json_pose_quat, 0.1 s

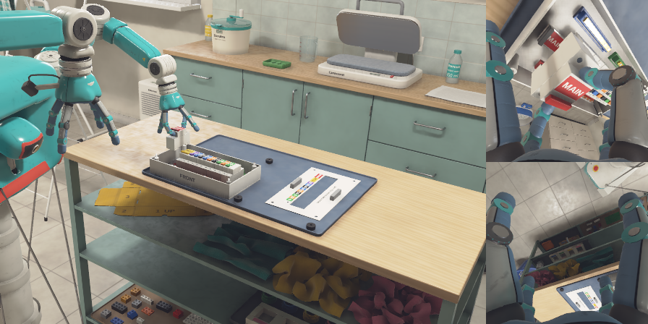R 391 -149 367, 0 0 -100, 0 100 0, 126, tips 0 -73 123, 72 0 123, 0 72 123, -72 0 123. L 339 503 139, 27 -8 -96, 32 95 1, 38, tips 0 26 121, 85 0 118, 0 -25 122, -82 0 119. Base. Camera 941 -1024 756, -22 89 -40, 97 26 4
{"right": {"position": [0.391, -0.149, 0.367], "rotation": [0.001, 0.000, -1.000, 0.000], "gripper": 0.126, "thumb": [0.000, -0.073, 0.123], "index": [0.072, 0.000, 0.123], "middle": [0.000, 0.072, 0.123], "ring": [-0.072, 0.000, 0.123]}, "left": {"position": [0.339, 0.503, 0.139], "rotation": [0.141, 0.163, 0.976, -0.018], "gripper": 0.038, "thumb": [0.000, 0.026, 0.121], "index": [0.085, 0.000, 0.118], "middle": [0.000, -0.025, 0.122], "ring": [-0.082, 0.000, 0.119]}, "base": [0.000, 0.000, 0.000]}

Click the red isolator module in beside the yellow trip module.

{"right": {"position": [0.392, -0.150, 0.367]}, "left": {"position": [0.340, 0.503, 0.134], "rotation": [0.139, 0.162, 0.977, -0.021], "gripper": 0.023, "thumb": [0.000, -0.010, 0.096], "index": [0.085, 0.000, 0.117], "middle": [0.000, 0.021, 0.081]}}
